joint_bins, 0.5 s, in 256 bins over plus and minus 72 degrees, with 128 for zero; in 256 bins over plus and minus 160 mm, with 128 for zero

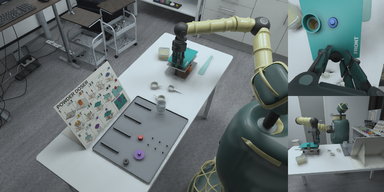R joints 135 61 56 109 -69 -90 153, 664 -363 143, 0 0 -100, -94 35 0, 34. Torso joints 384. Base. Camera 160 798 1185, 37 -55 -75, -84 -55 -1

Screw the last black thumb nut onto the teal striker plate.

129 125 132 127 132 125 123 78 129 128 128 128
